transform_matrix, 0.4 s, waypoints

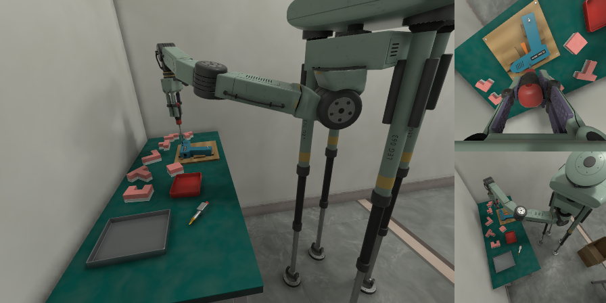R 408 -612 214, 0 0 -100, 89 46 0, 31. Base. Camera 828 260 414, -57 -72 -41, -76 65 -7
matrix: -0.457 0.889 0.001 0.408 0.889 0.457 0.000 -0.612 -0.001 0.001 -1.000 0.214; gripper: 0.031
base: 0.000 0.000 0.000

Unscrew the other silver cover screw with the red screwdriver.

matrix: -0.467 0.884 0.000 0.408 0.884 0.467 0.000 -0.613 0.000 0.000 -1.000 0.210; gripper: 0.023
